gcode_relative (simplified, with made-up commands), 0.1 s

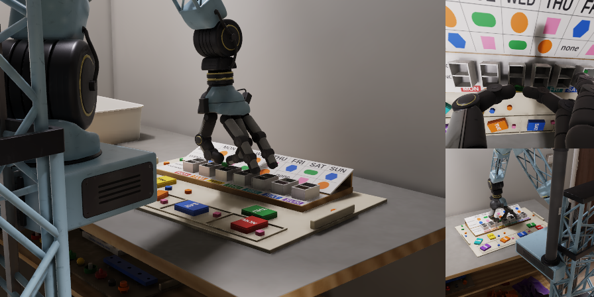R 582 62 864, -1 -8 -100, -8 -99 8, 12, tips 0 -20 158, 30 111 167, 0 15 160, -30 111 167. Camera -504 -773 1199, 77 60 -22, 61 -79 0

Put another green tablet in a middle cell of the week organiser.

G91 G1 X0.5 Y1.5 Z-1.7 A0.2 B0.2 C-0.5 S0.0
